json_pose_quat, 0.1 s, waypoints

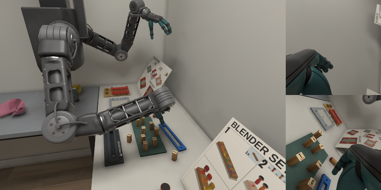R 440 -297 100, 32 11 -94, -14 99 6, 26, tips 15 19 124, 15 75 126, 6 43 74, -10 40 66. L 529 55 458, 33 -10 -94, -60 74 -29, 96, tips 15 12 123, 21 -106 124, 4 -106 125, -13 -107 122. Base. Camera 219 -927 562, 19 88 -44, 98 -21 1
{"right": {"position": [0.440, -0.297, 0.100], "rotation": [0.168, -0.063, 0.983, 0.043], "gripper": 0.026, "thumb": [0.015, 0.019, 0.124], "index": [0.015, 0.075, 0.126], "middle": [0.006, 0.043, 0.074], "ring": [-0.010, 0.040, 0.066]}, "left": {"position": [0.529, 0.055, 0.458], "rotation": [0.139, -0.341, 0.924, -0.108], "gripper": 0.096, "thumb": [0.015, 0.012, 0.123], "index": [0.021, -0.106, 0.124], "middle": [0.004, -0.106, 0.125], "ring": [-0.013, -0.107, 0.122]}, "base": [0.000, 0.000, 0.000]}

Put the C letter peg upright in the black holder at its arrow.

{"right": {"position": [0.436, -0.298, 0.094], "rotation": [0.167, -0.063, 0.983, 0.042], "gripper": 0.020, "thumb": [0.015, 0.025, 0.124], "index": [0.015, 0.069, 0.126], "middle": [0.006, 0.043, 0.073], "ring": [-0.010, 0.040, 0.067]}, "left": {"rotation": [0.137, -0.341, 0.924, -0.107]}}
